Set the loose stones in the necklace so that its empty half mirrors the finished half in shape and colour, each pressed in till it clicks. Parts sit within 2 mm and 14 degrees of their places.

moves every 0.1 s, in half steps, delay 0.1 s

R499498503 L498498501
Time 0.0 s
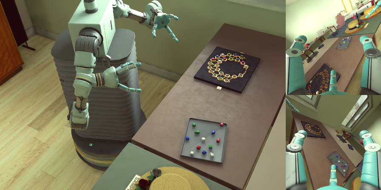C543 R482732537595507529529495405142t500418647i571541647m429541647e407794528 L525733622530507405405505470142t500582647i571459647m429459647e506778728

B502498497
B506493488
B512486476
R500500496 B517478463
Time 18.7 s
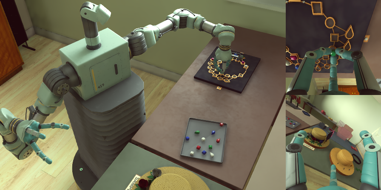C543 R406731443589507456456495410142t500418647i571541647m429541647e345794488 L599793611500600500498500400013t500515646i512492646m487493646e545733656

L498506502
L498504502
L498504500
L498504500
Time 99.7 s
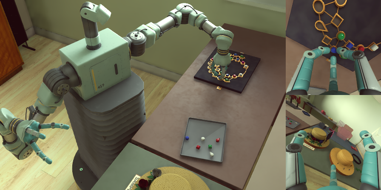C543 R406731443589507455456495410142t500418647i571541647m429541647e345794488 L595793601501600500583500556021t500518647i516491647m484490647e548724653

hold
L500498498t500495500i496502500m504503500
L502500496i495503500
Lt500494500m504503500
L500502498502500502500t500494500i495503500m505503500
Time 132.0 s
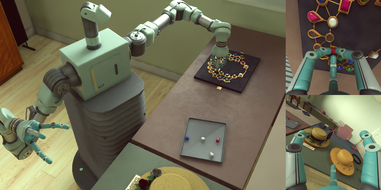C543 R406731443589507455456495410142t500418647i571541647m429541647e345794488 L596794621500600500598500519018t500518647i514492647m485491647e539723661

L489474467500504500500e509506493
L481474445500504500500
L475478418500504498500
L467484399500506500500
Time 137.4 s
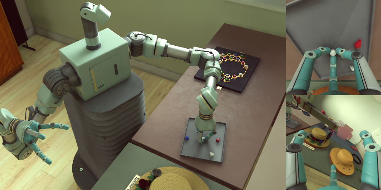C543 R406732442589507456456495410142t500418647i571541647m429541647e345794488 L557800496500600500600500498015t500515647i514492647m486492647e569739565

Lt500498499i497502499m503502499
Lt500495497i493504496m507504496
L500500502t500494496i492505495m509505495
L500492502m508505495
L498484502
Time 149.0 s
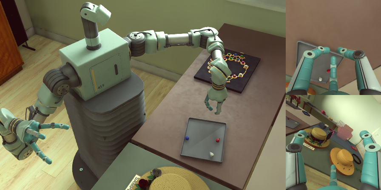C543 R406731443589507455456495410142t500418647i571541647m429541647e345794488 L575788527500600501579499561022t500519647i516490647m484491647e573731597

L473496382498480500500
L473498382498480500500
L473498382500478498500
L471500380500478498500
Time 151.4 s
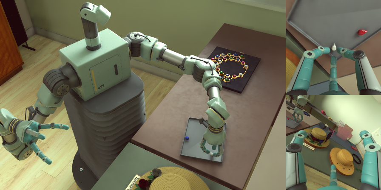C543 R406732442589507456456495410142t500418647i571541647m429541647e345794488 L564794472500600500550500587022t500519647i516490647m484491647e560736542

L503522508
L503526508
L501524506500498500500
L500518504
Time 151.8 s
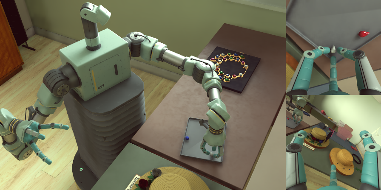C543 R406732442589507456456495410142t500418647i571541647m429541647e345794488 L564797472499600500549500587022t500519647i516490647m484491647e560738543

L500510502
hold
hold
Lt500496500i497502500m503502500
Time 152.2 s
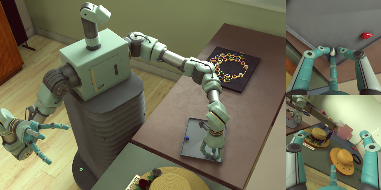C543 R406732442589507456456495410142t500418647i571541647m429541647e345794488 L564800473499600500548500587021t500519646i516490647m484491646e560740543

Lt500495500i496503500m504502500
hold
Lt500495500i496502500m504502500
Lt500495500i499500500m500500501
Lt500499499i498501499m501501499
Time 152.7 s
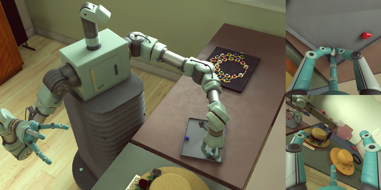C543 R406732442589507456456495410142t500418647i571541647m429541647e345794488 L564800473500600500549500587013t500514647i513493647m487493647e560740543

Lt500497498i494503497m506503497
Lt500495497i490506495m509505495
Li491505495
L498492504
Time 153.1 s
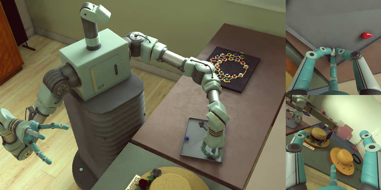C543 R406732442589507456456495410142t500418647i571541647m429541647e345794488 L564800473500600500549500587011t500513646i512493646m488493646e560740543

L498484504i492504496
L499470506500506500500
L501458512500512500500
L502452528500522500500
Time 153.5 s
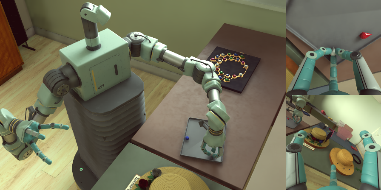C543 R406732442589507456456495410142t500418647i571541647m429541647e345794488 L564798473500600500549500587011t500513646i512493646m488493646e560739543

L506454544498532500500
L508462566498540500500
L511472581500544500500
L512482591500544500500
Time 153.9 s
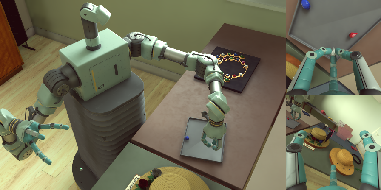C543 R406732442589507456456495410142t500418647i571541647m429541647e345794488 L565790479500600500564500577011t500513646i512493646m488493646e564734550

L512492593500544500500
L512496593500544502500
L512498593500544500500
L512498593500544500500
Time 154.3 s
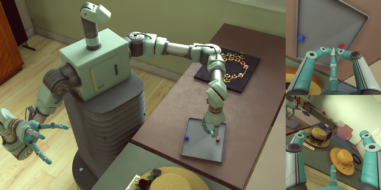C543 R406732443589507456456495410142t500418647i571541647m429541647e345794488 L567788496500600500583500556011t500513646i512493646m488493646e570731567

L512498593500544500500
L512498593502544500500
L512498593502544500500
L512498593500544500500
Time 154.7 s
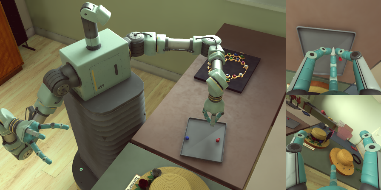C543 R406731443589507456456495410142t500418647i571541647m429541647e345794488 L569788513500600499595500531011t500513646i512493646m488493646e573730583

L512498593500544502500
L512498593500544500500
L512498593500544500500
L512498593500544500500
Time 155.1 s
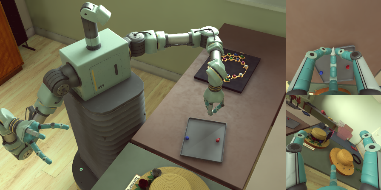C543 R406731443589507456456495410142t500418647i571541647m429541647e345794488 L572789530500600500600500503011t500513646i512493646m488493646e573728600

L512498593502542500500
L512498593502544500500
L512496591500544500500
L512496591500544500500
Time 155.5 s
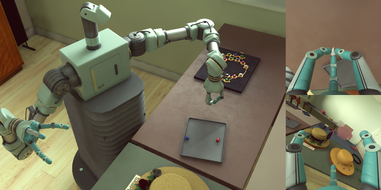C543 R406731443589507456456495410142t500418647i571541647m429541647e345794488 L574789546500600500597500476011t500513646i512493646m488493646e569727617

L512498591500544500500
L514498593500544500500t500494497i493505496m508503496
L514498593500544500500
L512496593500544500500
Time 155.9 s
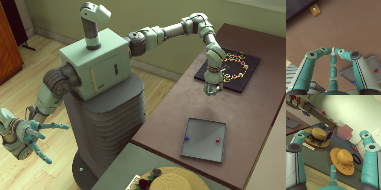C543 R406731443589507456456495410142t500418647i571541647m429541647e345794488 L577789563500600500587500450011t500513646i512493646m488493646e563727632

L512498591502544500500
L512498591502544500500
L512498591500544500500
L512496593500544500500
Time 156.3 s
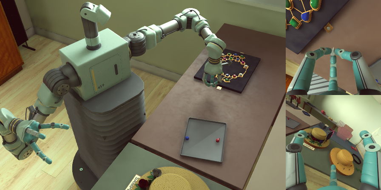C543 R406731443589507456456495410142t500418647i571541647m429541647e345794488 L579789580500600500569500428011t500513646i513493646m488493646e554727645

L512496593500544500500
L514498591500544498500
L512500591500544500500e452498548
L512504589500544500500e450498543
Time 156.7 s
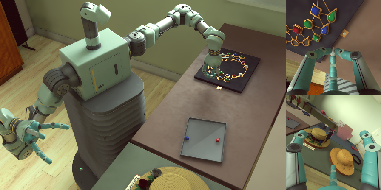C543 R406731443589507456456495410142t500418647i571541647m429541647e345794488 L582789597500600500547500412011t500513646i513493646m488493646e545726656

L512508587500544500500e455498536
L509514576500544498500
L507516562502542498500
L504518540502534500500i492504496
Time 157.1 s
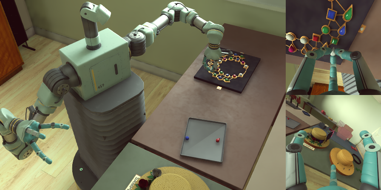C543 R406731443589507456456495410142t500418647i571541647m429541647e345794488 L584790612500600499521500402011t500513646i513493646m488493646e536726663

L502516522500522500500
L501512508500510500500
L500508502
hold
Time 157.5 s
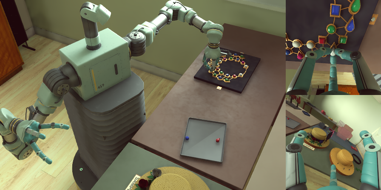C543 R406731443589507456456495410142t500418647i571541647m429541647e345794488 L585794618500600500505500400011t500513646i512493646m488493646e534725665

hold
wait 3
L496498500
L496496498
hold
